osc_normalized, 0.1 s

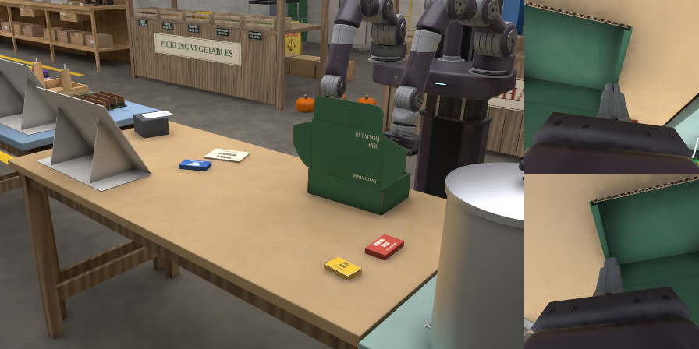R 517 -102 94, 16 3 -99, -7 100 2, 0. L 501 135 94, 15 -1 -99, -7 100 -2, 0. Base. Camera 1794 865 662, -67 -65 -36, -69 72 0

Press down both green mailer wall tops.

[0.005, 0.000, -0.003, 0.000, 0.000, 0.000, 1.00, 0.004, 0.001, -0.004, 0.000, 0.000, 0.000, 0.89, 0.000, 0.000, 0.000]
